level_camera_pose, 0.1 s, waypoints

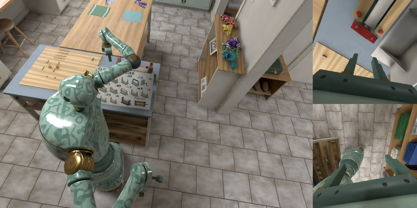R 4 946 144, 1 100 0, 12 0 -99, 110. L -279 983 1040, 0 100 0, 25 0 -97, 40. Base. Camera 1219, 7 84 54, 100 -9 0
R501737286501600500512500401110 L430746510500600500525500403040 B500500500

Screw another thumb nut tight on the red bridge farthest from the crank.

R501737286500600500512500401110 L401751513500600500559500419040
